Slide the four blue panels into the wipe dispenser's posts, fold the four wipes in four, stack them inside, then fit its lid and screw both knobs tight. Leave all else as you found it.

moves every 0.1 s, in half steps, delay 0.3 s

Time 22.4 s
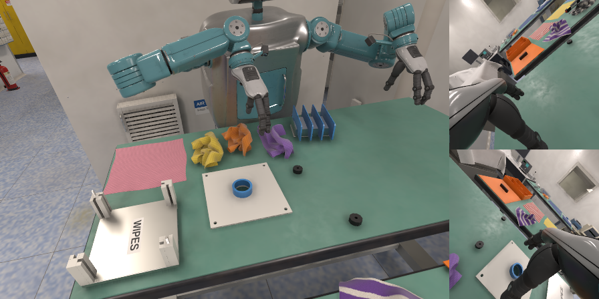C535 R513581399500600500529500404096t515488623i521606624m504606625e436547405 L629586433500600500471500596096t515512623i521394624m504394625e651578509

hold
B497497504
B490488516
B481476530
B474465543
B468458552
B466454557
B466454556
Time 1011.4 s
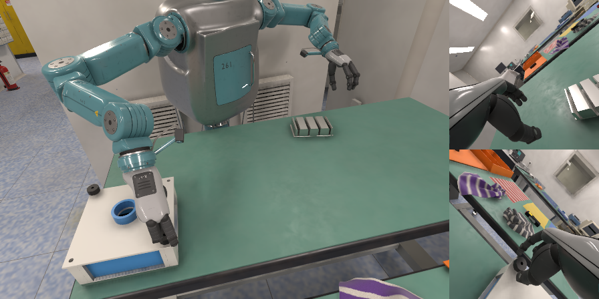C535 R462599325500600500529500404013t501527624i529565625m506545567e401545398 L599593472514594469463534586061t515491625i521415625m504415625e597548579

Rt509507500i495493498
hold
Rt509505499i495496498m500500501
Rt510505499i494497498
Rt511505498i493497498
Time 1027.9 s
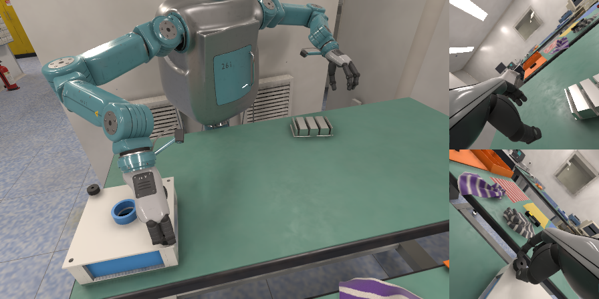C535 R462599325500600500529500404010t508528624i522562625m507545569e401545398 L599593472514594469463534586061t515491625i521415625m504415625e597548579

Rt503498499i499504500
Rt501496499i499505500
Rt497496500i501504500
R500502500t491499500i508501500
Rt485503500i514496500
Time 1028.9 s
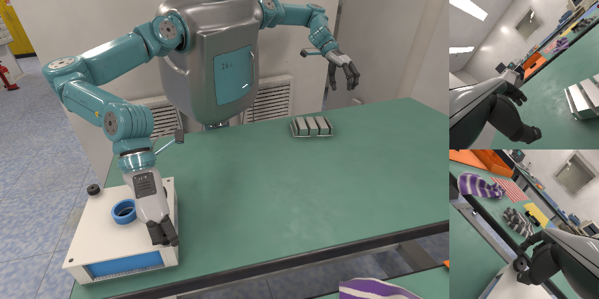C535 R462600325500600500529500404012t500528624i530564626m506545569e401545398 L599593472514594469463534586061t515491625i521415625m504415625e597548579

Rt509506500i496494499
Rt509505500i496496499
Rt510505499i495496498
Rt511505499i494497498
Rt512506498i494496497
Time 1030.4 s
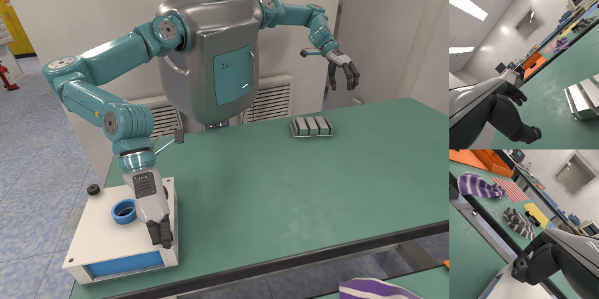C535 R462600325500600500529500404015t516525624i515567626m507545569e401545398 L599593472514594469463534586061t515491625i521415625m504415625e597548579

Rt487509500i513492500
Rt495509500i505491499
Rt503510500i497491499
Rt508510500i494490498
Rt509507500
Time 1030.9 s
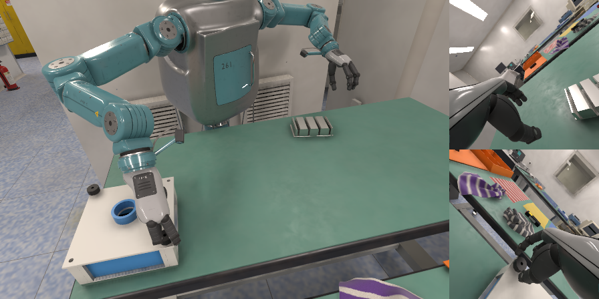C535 R462600325500600500529500404009t499530624i532563625m507545569e401545398 L599593472514594469463534586061t515491625i521415625m504415625e597548579

Ri496495498
Rt509506499i495496498
Rt510506499i494497498
Rt511506498i493497498
Rt512507498i493496498
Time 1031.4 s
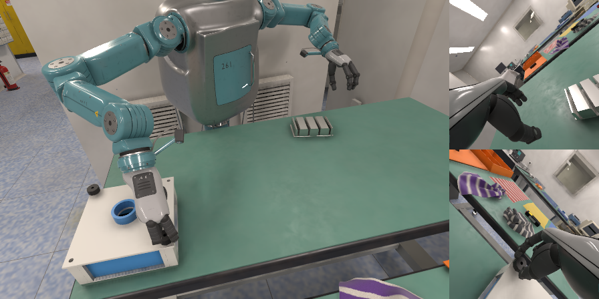C535 R462600325500600500529500404004t501532625i528558625m506545569e401545398 L599593472514594469463534586061t515491625i521415625m504415625e597548579

Rt512508497i494495497
Rt511509497i495493497
Rt509510497i497492498
Rt504500499i497501500
Rt502497500i498504500
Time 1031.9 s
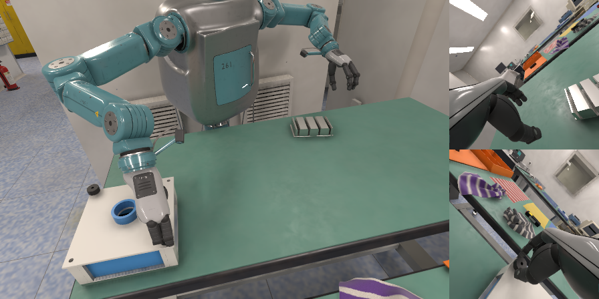C535 R462600325500600500529500404011t511528625i519564625m506545569e401545398 L599593472514594469463534586061t515491625i521415625m504415625e597548579

Rt501495500i499505500
Rt496496500i502504500
Rt489499500i509501500
Rt484505500i515496500
Rt484508500i515492500
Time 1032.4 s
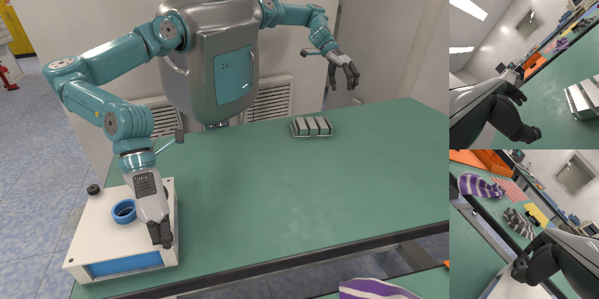C535 R462600325500600500529500404017t517524624i515568625m507545569e401545398 L599593472514594469463534586061t515491625i521415625m504415625e597548579

Rt491509500i508491500
Rt500510500i500491499
Rt507511499i495490498
Rt508510499i494491498
Rt509506499i496495498
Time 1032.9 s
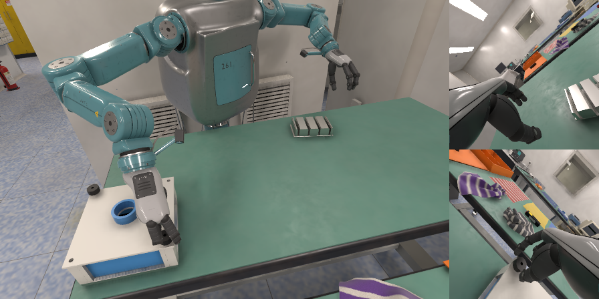C535 R462600325500600500529500404007t498531624i532561626m506545569e401545398 L599593472514594469463534586061t515491625i521415625m504415625e597548579

Ri496496498
Rt510505499i495497498
Rt511505499i494497498
Rt512506498i493496498
Rt512507498i493495498
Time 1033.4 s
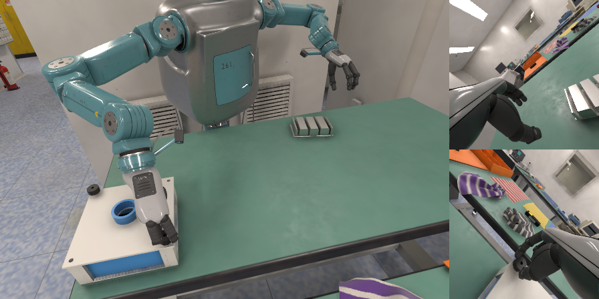C535 R462600325500600500529500404004t502532624i528558625m506545569e401545398 L599593472514594469463534586061t515491625i521415625m504415625e597548579

Rt512508498i493494498
Rt511509498
hold
Rt504498500i498503500
Rt503496500i499505500
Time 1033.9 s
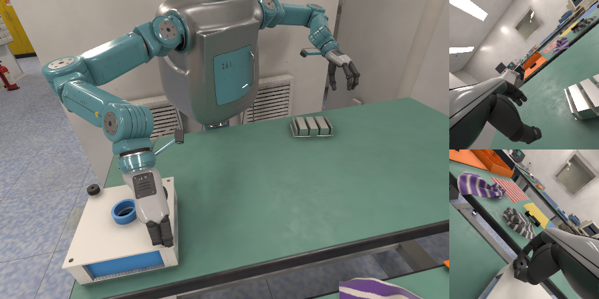C535 R462600324500600500529500404012t511528625i517564626m506545569e401545398 L599593472514594469463534586061t515491625i521415625m504415625e597548579

Rt500496499i500505499
Rt493498499i507502499
Rt486502500i513498500
Rt483507500i515493500
Rt488509500i511492500
